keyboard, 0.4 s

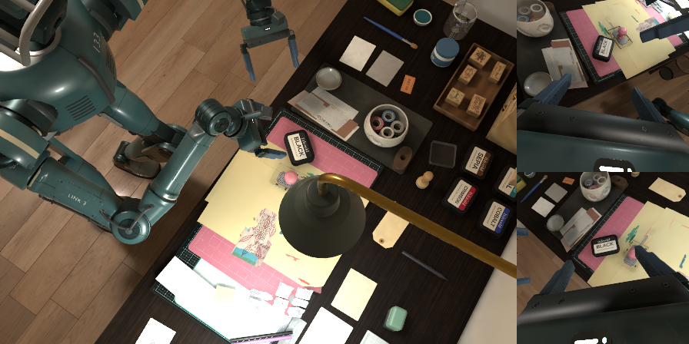R 52 1156 537, 64 75 18, 27 0 -96, 110. L 57 1178 726, 25 69 -68, -94 0 -35, 108. Base. Camera 1312, 1 94 35, 100 -1 0

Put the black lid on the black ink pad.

esc
